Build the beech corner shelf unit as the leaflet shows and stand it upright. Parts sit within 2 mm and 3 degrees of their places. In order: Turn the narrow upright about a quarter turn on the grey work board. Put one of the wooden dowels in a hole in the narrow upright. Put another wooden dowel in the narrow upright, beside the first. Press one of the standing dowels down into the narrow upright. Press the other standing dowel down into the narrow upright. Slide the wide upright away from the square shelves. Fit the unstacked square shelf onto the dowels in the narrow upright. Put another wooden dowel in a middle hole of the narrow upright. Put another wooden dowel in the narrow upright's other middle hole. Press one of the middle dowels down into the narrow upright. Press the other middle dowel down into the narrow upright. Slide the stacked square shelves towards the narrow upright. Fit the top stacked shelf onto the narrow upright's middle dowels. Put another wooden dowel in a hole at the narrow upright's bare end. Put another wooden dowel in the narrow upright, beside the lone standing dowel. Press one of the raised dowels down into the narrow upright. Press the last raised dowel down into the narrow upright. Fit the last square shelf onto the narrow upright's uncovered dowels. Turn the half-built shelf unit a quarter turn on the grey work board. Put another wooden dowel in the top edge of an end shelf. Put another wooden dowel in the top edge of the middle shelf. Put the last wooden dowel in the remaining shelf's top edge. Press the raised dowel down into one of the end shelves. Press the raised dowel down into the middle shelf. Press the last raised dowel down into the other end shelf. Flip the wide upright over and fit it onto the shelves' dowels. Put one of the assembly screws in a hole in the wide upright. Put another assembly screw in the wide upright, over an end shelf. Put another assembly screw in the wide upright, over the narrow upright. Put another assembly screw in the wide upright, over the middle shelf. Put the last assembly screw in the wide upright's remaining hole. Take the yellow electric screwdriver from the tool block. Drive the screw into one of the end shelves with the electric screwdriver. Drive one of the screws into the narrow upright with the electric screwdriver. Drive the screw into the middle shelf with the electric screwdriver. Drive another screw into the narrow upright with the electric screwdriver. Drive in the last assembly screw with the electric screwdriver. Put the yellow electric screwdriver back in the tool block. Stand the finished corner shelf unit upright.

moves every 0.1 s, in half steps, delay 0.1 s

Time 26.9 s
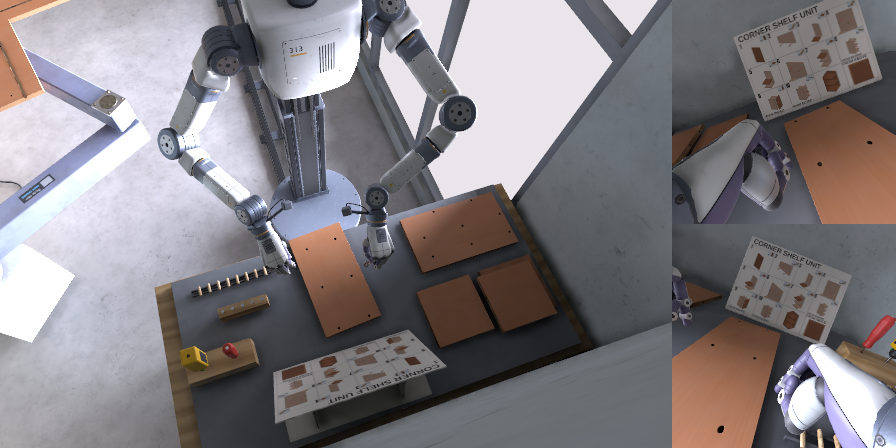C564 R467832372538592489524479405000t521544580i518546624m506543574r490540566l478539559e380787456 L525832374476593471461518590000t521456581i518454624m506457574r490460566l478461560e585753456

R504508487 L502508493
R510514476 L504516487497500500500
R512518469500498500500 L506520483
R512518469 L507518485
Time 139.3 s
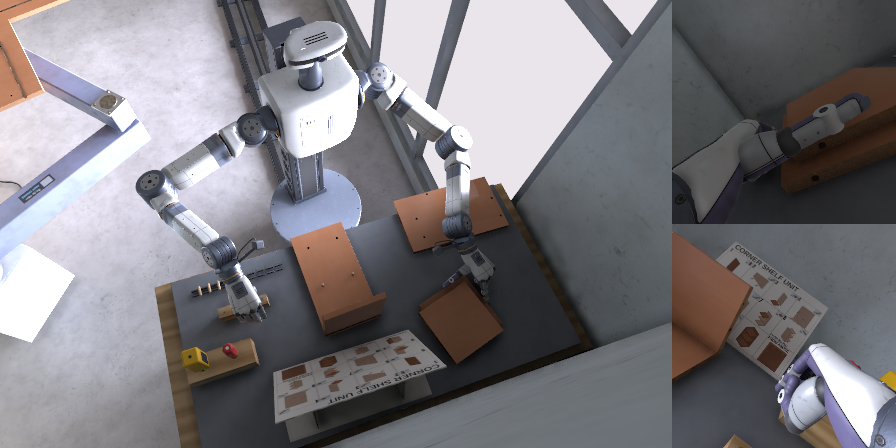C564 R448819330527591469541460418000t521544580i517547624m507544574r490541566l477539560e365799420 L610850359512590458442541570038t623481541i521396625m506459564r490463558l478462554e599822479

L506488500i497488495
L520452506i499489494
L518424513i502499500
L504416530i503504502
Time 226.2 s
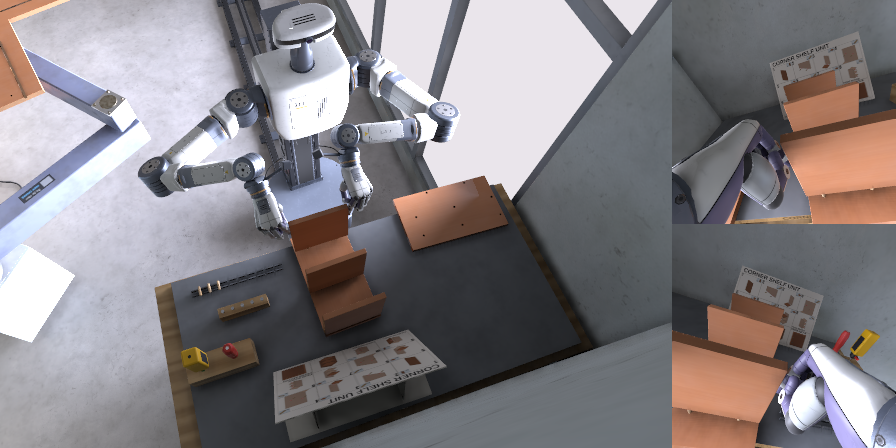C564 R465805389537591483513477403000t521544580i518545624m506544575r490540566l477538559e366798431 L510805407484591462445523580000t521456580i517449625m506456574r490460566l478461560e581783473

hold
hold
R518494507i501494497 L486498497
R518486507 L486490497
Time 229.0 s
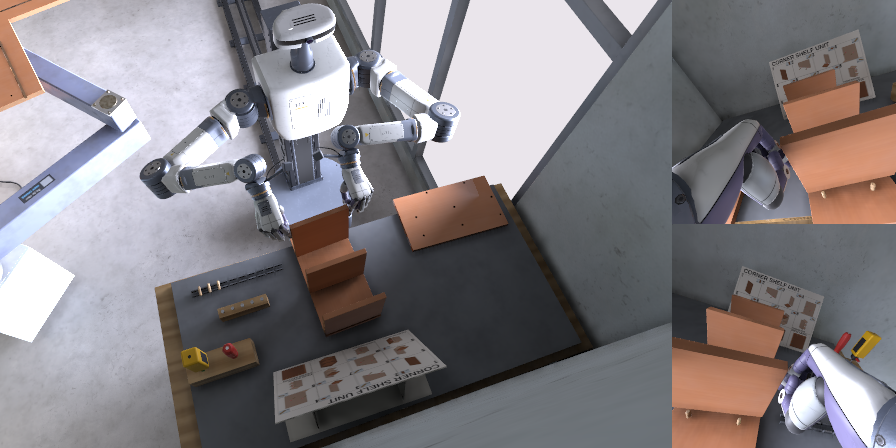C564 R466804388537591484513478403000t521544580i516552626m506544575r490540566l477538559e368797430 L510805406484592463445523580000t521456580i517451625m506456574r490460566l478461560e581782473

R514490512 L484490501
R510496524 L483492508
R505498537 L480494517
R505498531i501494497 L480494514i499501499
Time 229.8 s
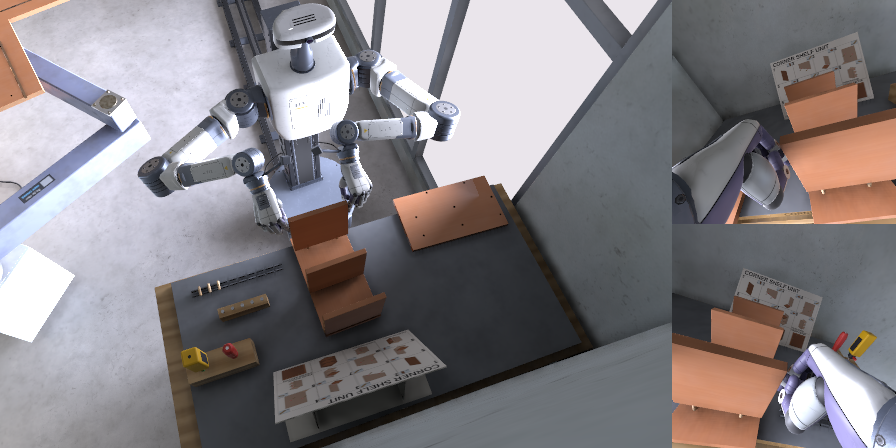C564 R464803391537591484513478403000t521544580i517550625m506544575r490540566l477538559e366797431 L509803409484592463445523580000t521456580i516448626m506456574r490460566l478461560e581782473

Li500504498
Ri500496498
Li500505498
hold
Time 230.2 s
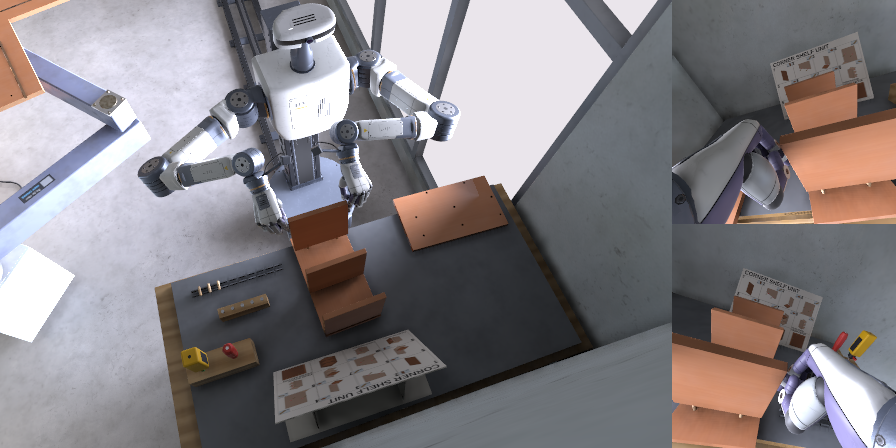C564 R464803392537591484513478403000t521544580i517550625m506544575r490540566l477538559e366797431 L509803409484592463445523580000t521456580i516448626m506456574r490460566l478461560e581781473

Ri500496498
Ri500497498 L482498501i500505498
R514500509 L482500504
R514502509
R514504509 L483502500i500505498
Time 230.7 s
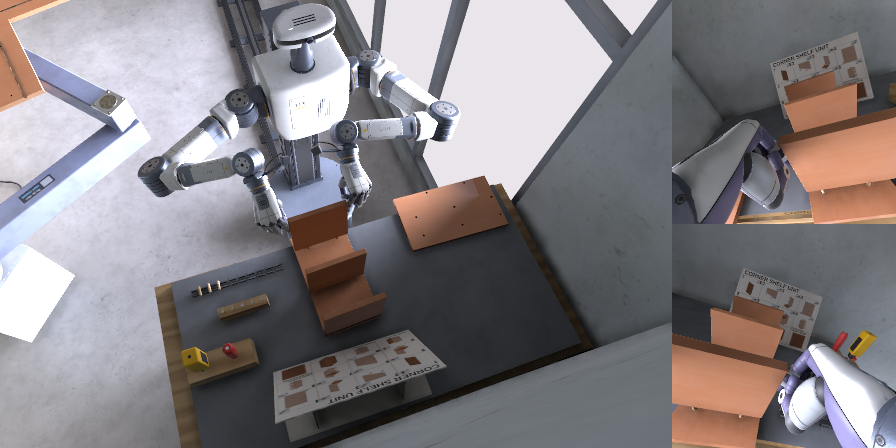C564 R464803391537591484513478403000t521544580i517550625m506544575r490540566l477538559e366797431 L509803410484592463445523580000t521456580i517449625m506456574r490460566l478461560e581782472

hold
R514502509i500497498 L484502498
R514504509 L484502498i500505498
R514506509 L484504498
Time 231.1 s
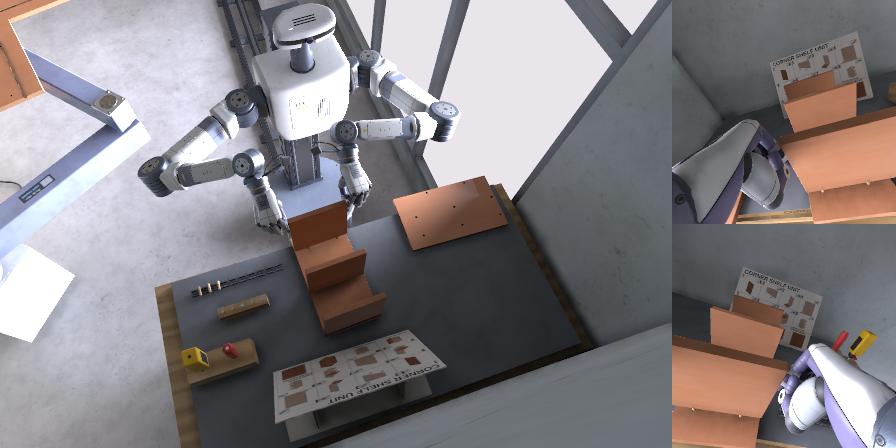C564 R464804391537591484513478403000t521544580i517550625m506544575r490540566l477538559e366797431 L509804410484592463445523580000t521456580i517449625m506456574r490460566l478461560e581782472

R514506509i500497499 L484504498
R515504507 L485504496i500504498
R518504502 L487504490
R520506497i500496498 L490506487
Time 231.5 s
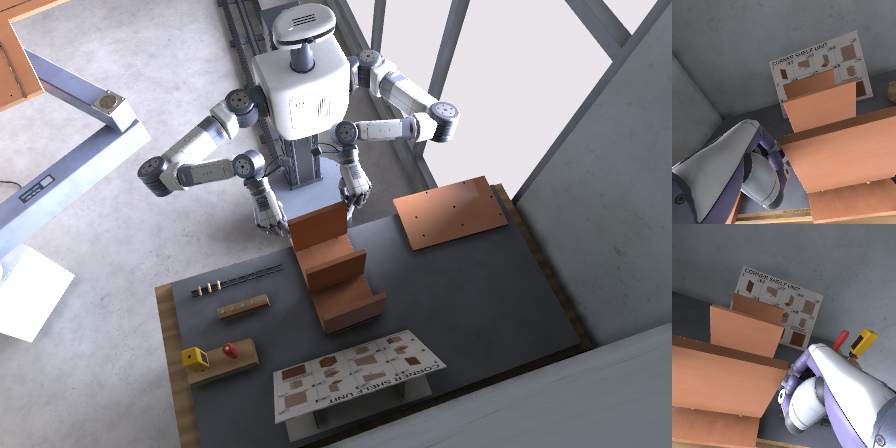C564 R464805391537591484513478403000t521544580i516552626m506544575r490540566l477538559e366798431 L509805409484591463445523580000t521456580i517451625m506456574r490460566l478461560e581783472

R520508497 L490508487i500503498
R517508500i500495498 L487506490i500503499
R516506502i500496498 L485504493i500504498
hold
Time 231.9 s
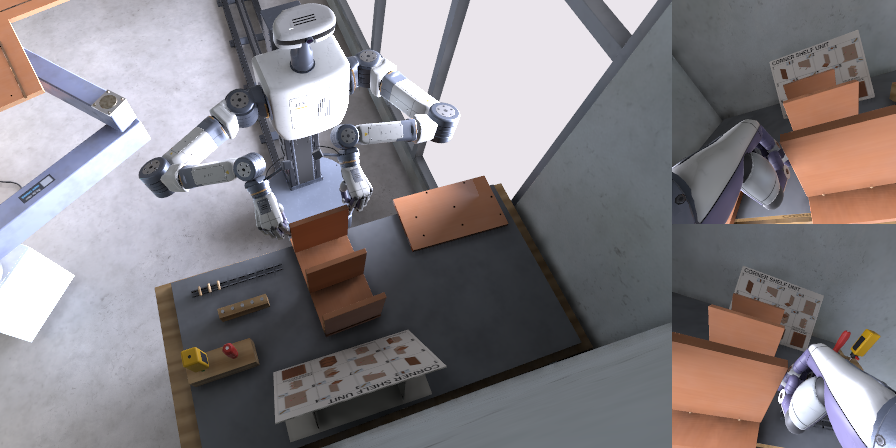C564 R465805389537591483513477403000t521544580i517550625m506544575r490540566l477538559e366798431 L510806407484591463445523580000t521456580i517449625m506456574r490460566l478461560e581784472

L484504498
hold
R513502507500494500500 L489502497499506501500
R500494497500486500500i500497499 L504494496499514501500
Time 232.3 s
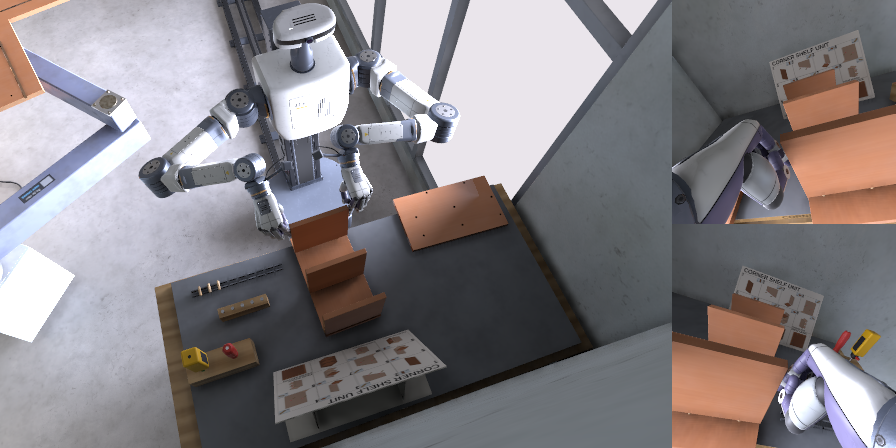C564 R465805389537591483513477403000t521544580i517550625m506544575r490540566l477538559e366798431 L510806407484591463445523580000t521456580i517449625m506456574r490460566l478461560e581784473

R485478487501478499500 L520478495499522501500e538496533
R480440486499482499500i500499499 L524440496500518500500e531474532
R486408494497488500500 L517408500500512497500i500500499e511454520
R510416507487478504500 L493416498495520489500
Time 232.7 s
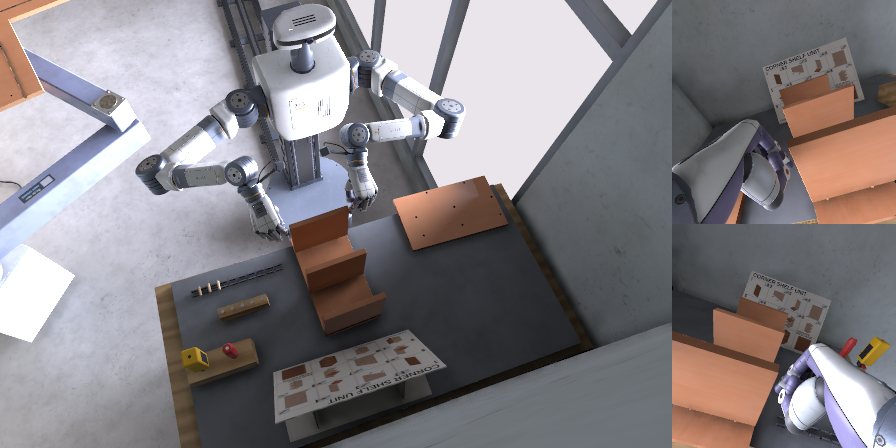C564 R463797387539591488524477406000t521544580i518546624m506544575r490540566l477538559e365795432 L513798406479591464454523586000t521456580i518455624m506456574r490460566l478461560e586779478

R534446512477460511500 L472448491490534479500
R549478516469448514500 L458478485488544470500
R555496519467442515500 L454494481485548467500i499497501
R544514516474454511500 L462512487488540473500
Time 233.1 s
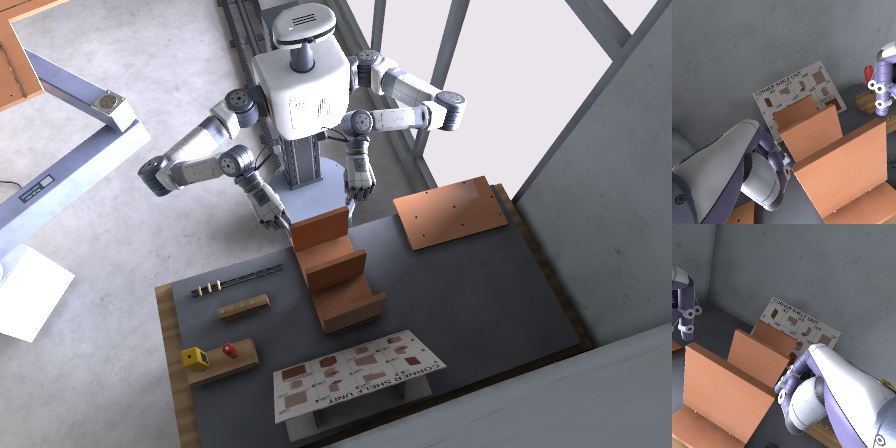C564 R470788390536592483551465422000t521544580i518545624m506544575r490540566l477538559e369795429 L507788404486592463482534592000t521456580i518455623m506456574r490460566l478461560e584776477

R531524512482468507500 L473524493492528483500i500498501
R515530504 L490530496496514493500
R507530499497496500500 L499532496i500498501e508516503
R501532496 L503534497500500500500e504512501
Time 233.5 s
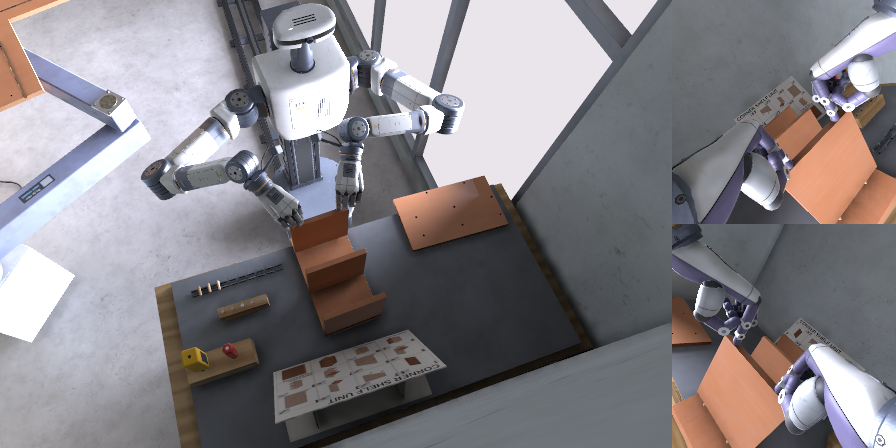C564 R475792391536591480567460438000t521544580i518545624m506544575r490540566l477538559e369797429 L503792402489591460502541591000t521456580i518453624m506456574r490460566l478461560e584778476

R503540494 L503542494
R504550490i500502501 L503550489
R506558486i500502501 L504558485
R507564485i500503501 L505566482i499500500
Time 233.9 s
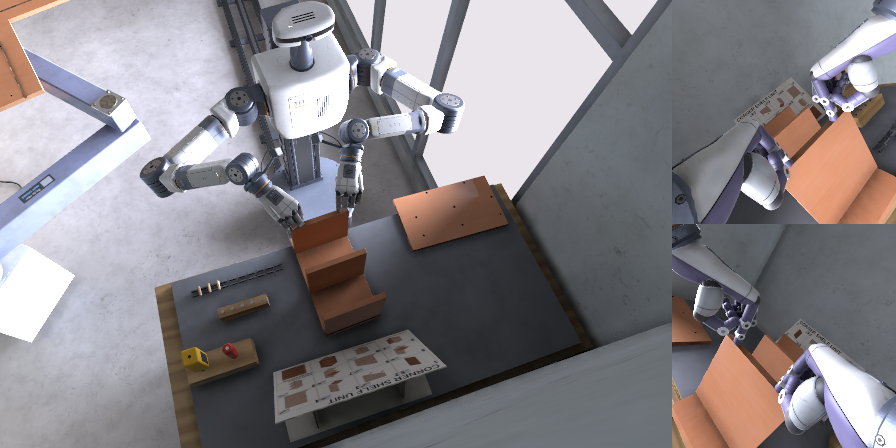C564 R475794392538590477566457439000t521544580i517547624m506544575r490540566l477538559e367799430 L503794403489590457502543590000t521456580i517451625m506456574r490460566l478461560e585781476

R507572482 L506572477
R510568479 L506570475
R512562480i500501500 L506564475i500504499
R512544480i500499500 L506546475i501505498
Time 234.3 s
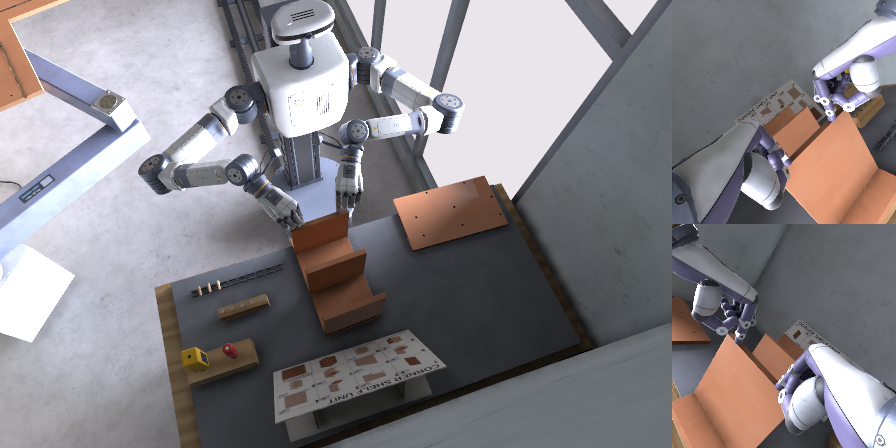C564 R474796393539589475565455440000t521544580i517551625m506544575r490540566l477538559e366800431 L503796404489589455502545589000t521456580i516447626m506456574r490460566l478461560e585782477

R510524485e509492492 L505526479i501506498
R509508486 L505510482i501507498
R507496490i500498499 L503498489e493480498
R504482493 L503484494i501505498
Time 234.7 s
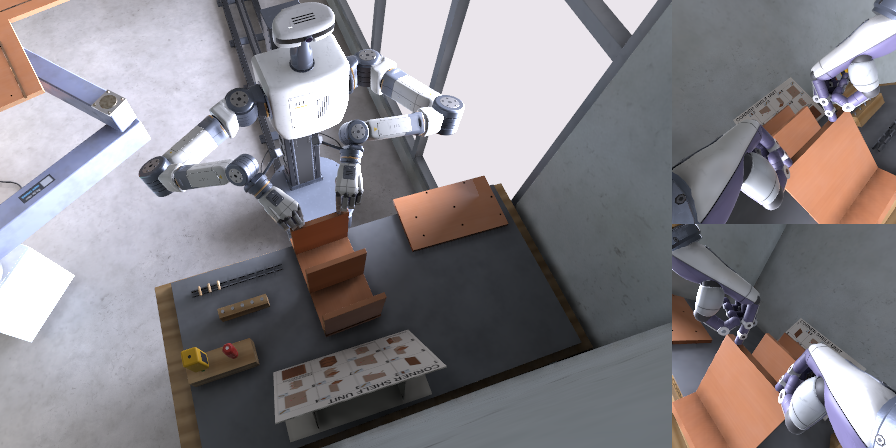C564 R475795392537590479567458438000t521544580i517547624m506544575r490540566l477538559e367798430 L503795403489590459502542591000t521456580i517452624m506456574r490460566l478461560e584780476

R501470499501500501500 L501472499
R500476503 L499476501i500499500
Ri500499500 L499490501
R499500499 Li500499501
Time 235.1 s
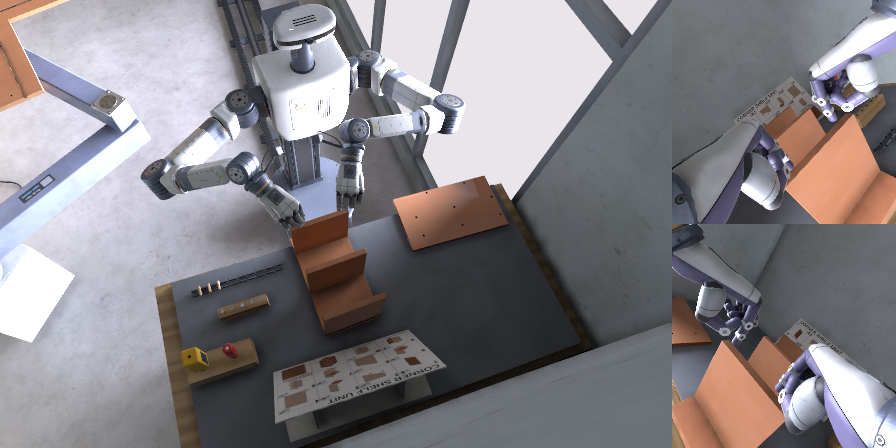C564 R475791392536591480567460438000t521544580i517547624m506544575r490540566l477538559e369796428 L503791402489591460502540592000t521456580i518455623m506456574r490460566l478461560e584777476

Ri500499500
Ri500501500 Li500499500
Li499498501
hold
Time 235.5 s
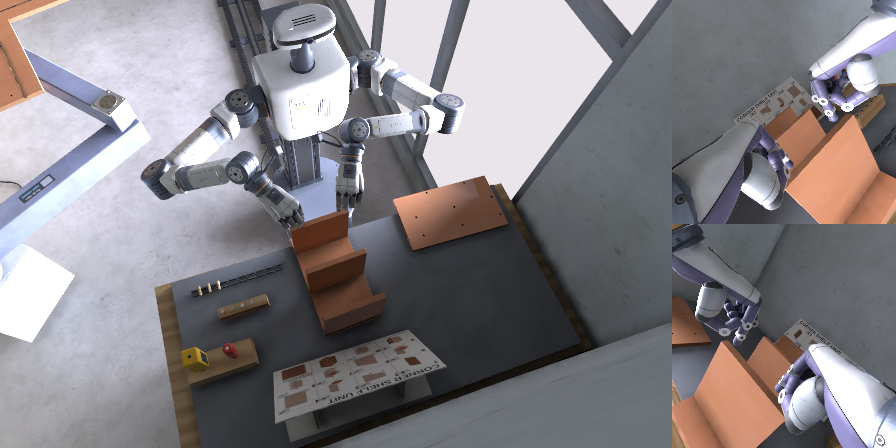C564 R475791391536591480567460438000t521544580i517546624m506544575r490540566l477538559e369796428 L503791402489591460502540592000t521456580i518454624m506456574r490460566l478461560e584777476

R501502501
Ri500502501
hold
R500500500
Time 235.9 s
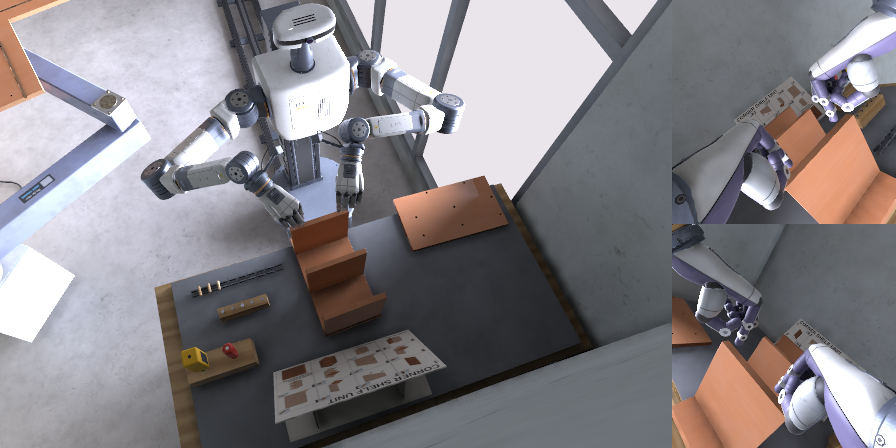C564 R475791391536591480567460438000t521544580i518547624m506544575r490540566l477538559e369796428 L503791402489591460502540592000t521456580i517452625m506456574r490460566l478461560e584777476

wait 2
R500502500
Re497496503 Le501496501
Re496494504 Le503494500
hold
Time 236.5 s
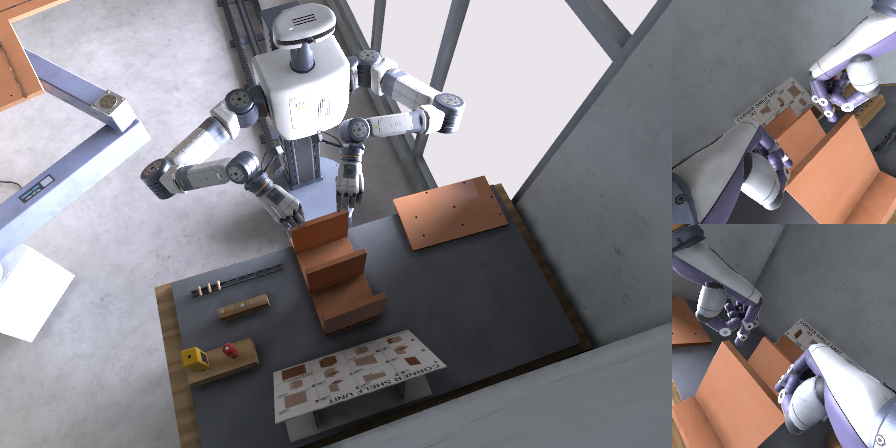C564 R475791391536591480567460438000t521544580i518548625m506544575r490540566l477538559e369796429 L503791402489591460502540592000t521456580i517452625m506456574r490460566l478461560e584776476

Re494490506 L500502500e503494500
Re493486507 Le503492500
Re493482507 L500500500e503490500
Re491482508 Le503490500
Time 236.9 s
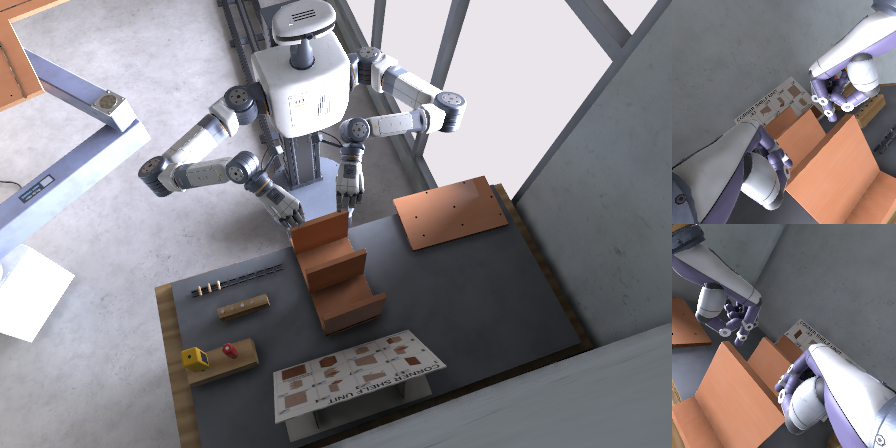C564 R475791391536591480567460438000t521544580i518548625m506544575r490540566l477538559e368793430 L503791402489591460502540592000t521456580i517452625m506456574r490460566l478461560e584775476

Re491482508 Le504488499
Re491478508 Le504486499
Re490476510 Le504486499
Re490476510 Le503488500
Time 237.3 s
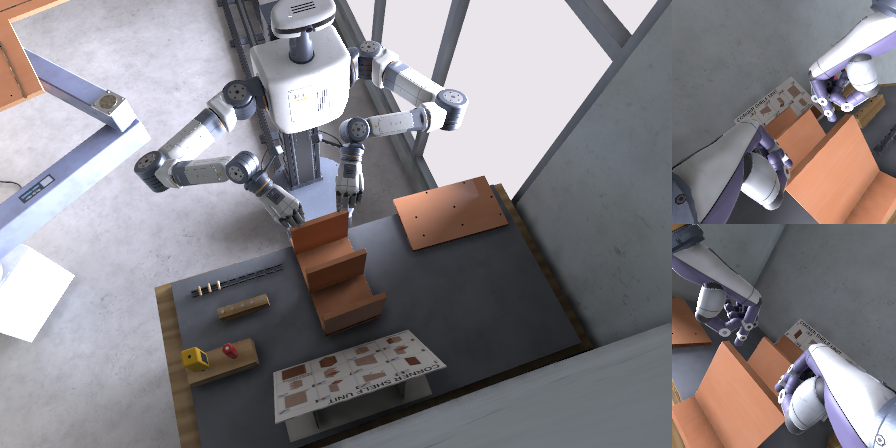C564 R475791391536591480567460438000t521544580i518548625m506544575r490540566l477538559e366788431 L503791402489591460502540592000t521456580i517452625m506456574r490460566l478461560e585772476

Re491476508 Le503486500
Re491476508 Le503486500
Re493474510 Le503484500
R500502500e491470511 L500502500e503484500
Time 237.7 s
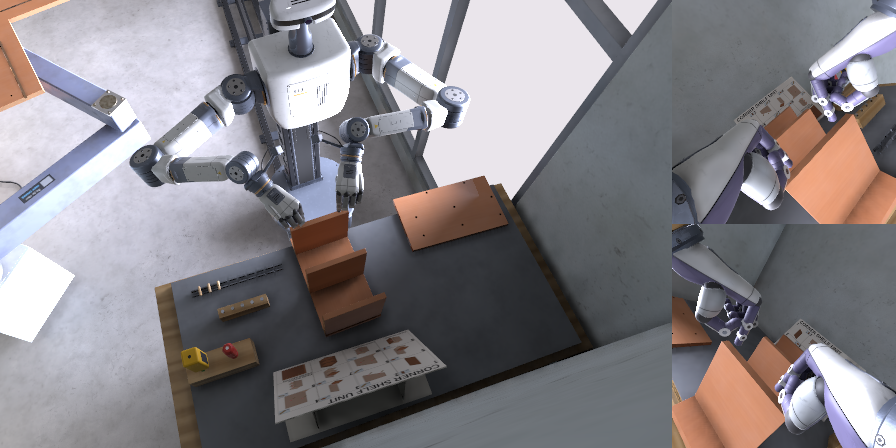C564 R475791391536591480567460438000t521544580i518548625m506544575r490540566l477538559e364783433 L503791402489591460502540592000t521456580i517452625m506456574r490460566l478461560e586769476

Re491466511 Le503482500
Re491464511 Le503482500
Re493464510 Le501482501
Re494464508 Le501482501
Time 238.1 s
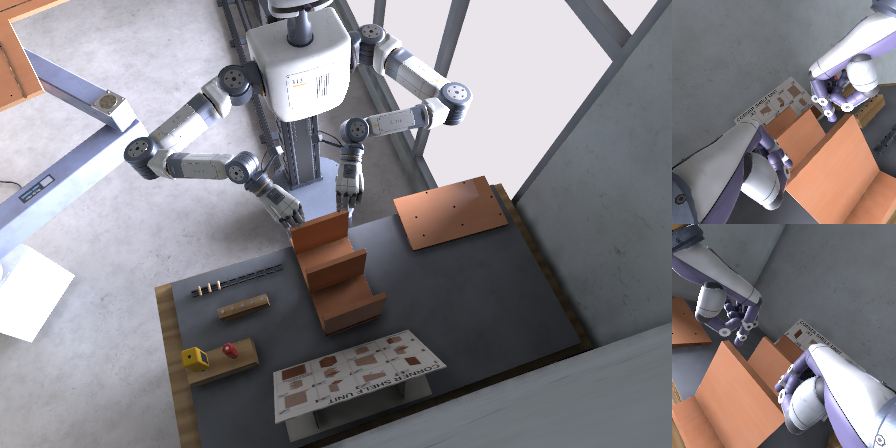C564 R475791391536591480567460438000t521544580i518548625m506544575r490540566l477538559e363776435 L503791402489591460502540592000t521456580i517452625m506456574r490460566l478461560e586765476

Re494466508 Le501482501
Re496466507 Le501482501
Re497468506 Le500484503
Re497468506 Le500484503
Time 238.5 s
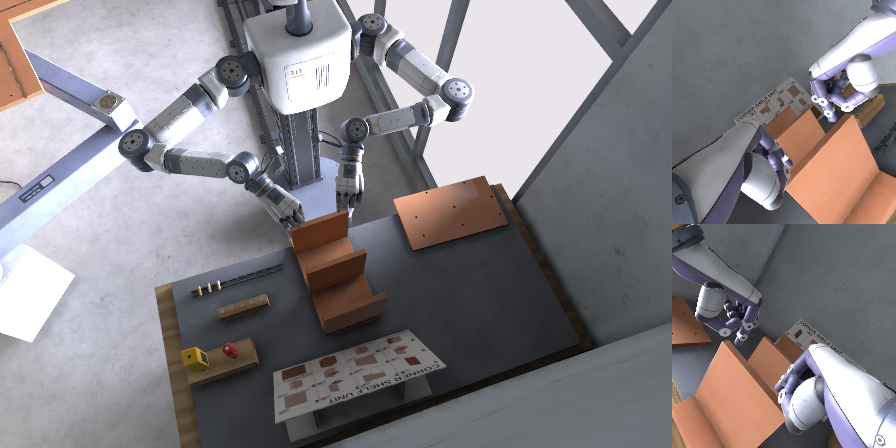C564 R475791391536591480567460438000t521544580i518548625m506544575r490540566l477538559e362769436 L503791402489591460502540592000t521456580i517452625m506456574r490460566l478461560e586761476

Re497470506 Le500484503
Re499472504 Le500484503
Re499474504 Le500486503
Re499474504 Le499486504
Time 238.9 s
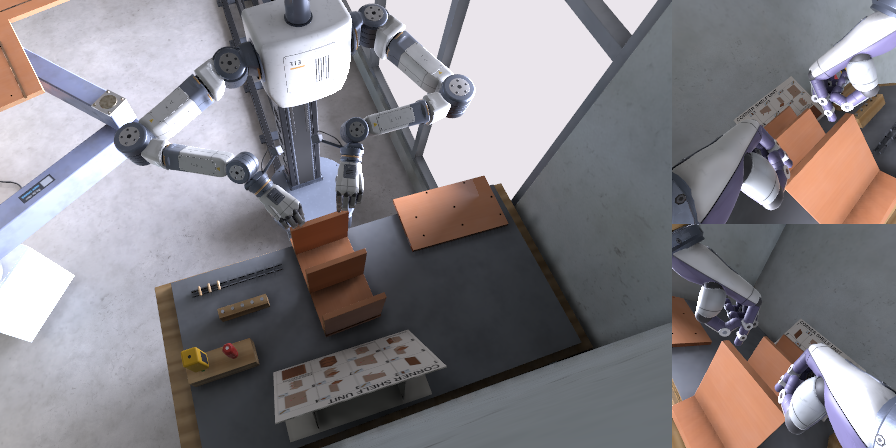C564 R475791391536591480567460438000t521544580i518548625m506544575r490540566l477538559e361763437 L503791402489591460502540592000t521456580i517452625m506456574r490460566l478461560e586758477

Re501472504 Le499484504
Re501470504 Le499482504
Re501472504 Le499482504
Re501472504 L500500500e497482506
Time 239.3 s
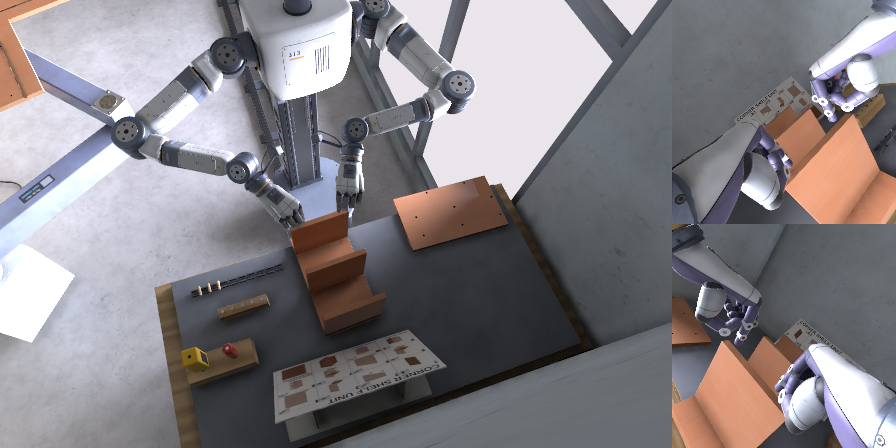C564 R475791391536591480567460438000t521544580i518548625m506544575r490540566l477538559e361757438 L503791402489591460502540592000t521456580i517452625m506456574r490460566l478461560e586754478

Re501472504 Le497482506
Re503472503 Le497482506
R500500500e503476503 Le496482504
Re503480503 Le496486504
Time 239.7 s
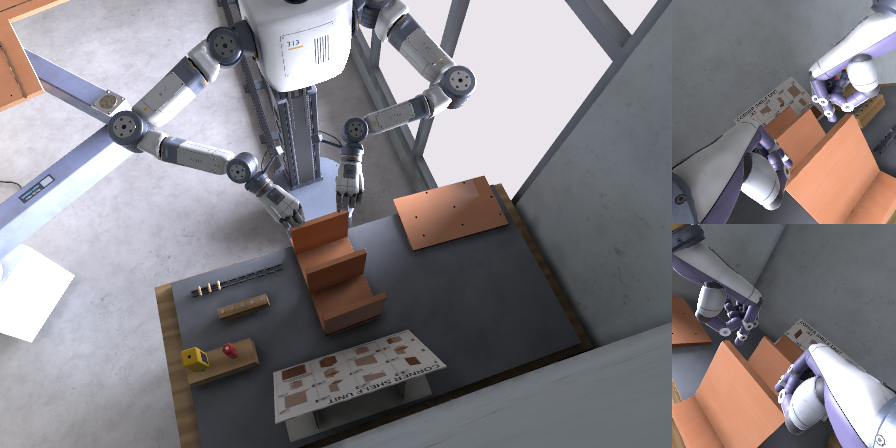C564 R475791391536591480567460438000t521544580i518548625m506544575r490540566l477538559e362751439 L503791402489591460502540592000t521456580i517452625m506456574r490460566l478461560e585751479

R500498500e503482503 L500498500e497488503
Re503484503 Le497488503
Re503486503 Le497488503
Re503488503 Le497490503
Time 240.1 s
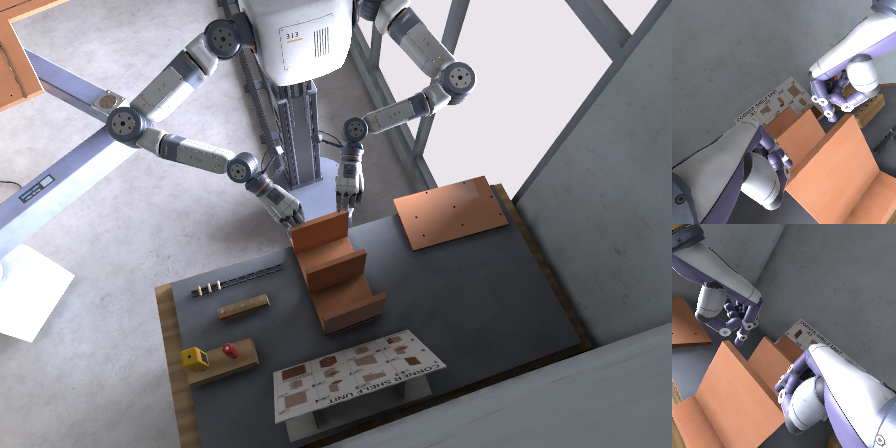C564 R475791391536591480567460438000t521544580i518548625m506544575r490540566l477538559e362748440 L503791402489591460502540592000t521456580i517452625m506456574r490460566l478461560e584748480

hold
Re501492501 Le499494501
R500498500
Re501492501 Le499494501
